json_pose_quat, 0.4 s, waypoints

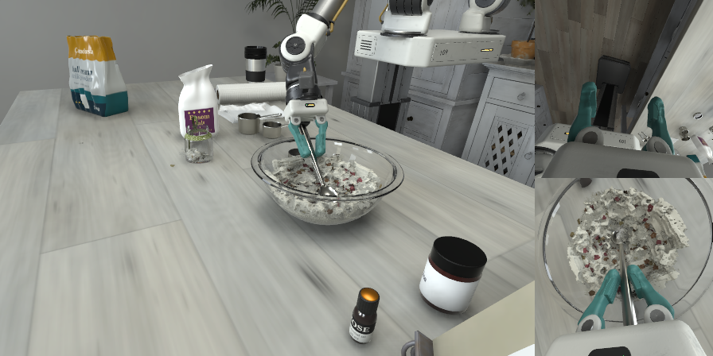R 355 -679 86, 62 -15 -77, -22 -97 0, 10. L 462 -38 324, 0 0 -100, 0 -100 0, 72. Camera 819 -1018 319, -78 42 -46, 46 89 3
{"right": {"position": [0.355, -0.679, 0.086], "rotation": [0.041, 0.934, -0.105, 0.339], "gripper": 0.010}, "left": {"position": [0.462, -0.038, 0.324], "rotation": [0.001, -1.000, 0.000, 0.001], "gripper": 0.072}}

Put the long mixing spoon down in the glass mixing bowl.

{"right": {"position": [0.356, -0.679, 0.083], "rotation": [0.038, 0.937, -0.107, 0.332], "gripper": 0.000}}
